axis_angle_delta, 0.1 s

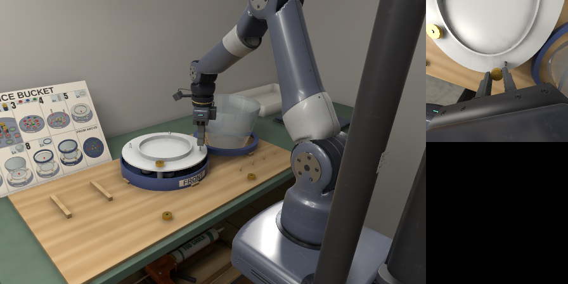R 510 -58 132, -1 1 -100, 68 -74 -1, 25. Base. Camera -206 607 583, 64 -64 -42, -69 -72 4

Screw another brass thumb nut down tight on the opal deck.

position: 1.6 -1.2 -0.6; rotation: -0.01 -0.06 1.00 5.8; gripper: 0.0
base: 0.0 0.0 0.0
